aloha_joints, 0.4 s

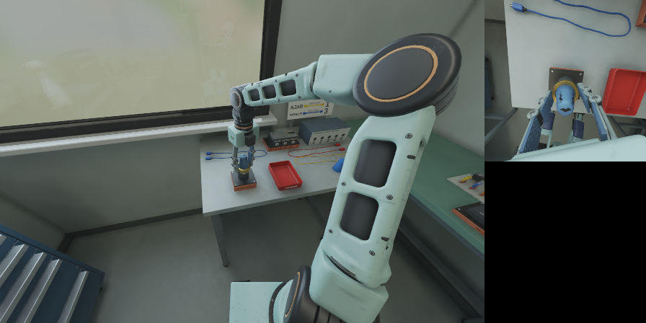R joints 29 33 62 100 -31 67 -172, 490 132 974, 0 0 -100, 55 -83 0, 58. Torso joints 296. Camera 3 135 1438, 74 0 -68, 0 -100 0
[0.512, 0.572, 1.076, 1.738, -0.547, 1.161, -3.006, 0.42, 0.296]

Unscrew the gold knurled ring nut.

[0.516, 0.575, 1.078, 1.736, -0.542, 1.163, -3.012, 0.51, 0.296]
